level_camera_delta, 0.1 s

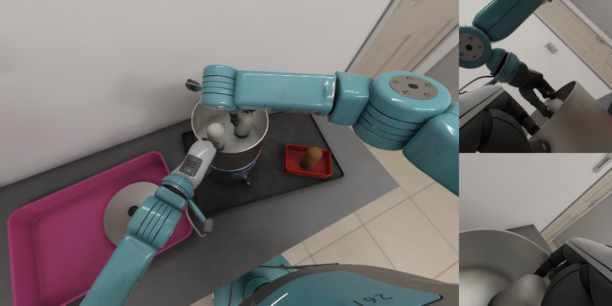R 52 478 353, 0 100 0, 70 0 72, 30, tips 16 16 124, 15 77 125, 6 45 63. L -27 467 233, 24 79 56, -30 61 -73, 0, tips 16 -39 124, 16 -54 125, 7 -45 63. Base. Camera 707, 2 90 44, 100 -2 0

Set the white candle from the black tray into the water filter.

R500500500500452500504t500496500i500504500m500500502 L500501500501500500500t502486495i504520491m500500500 B500500500
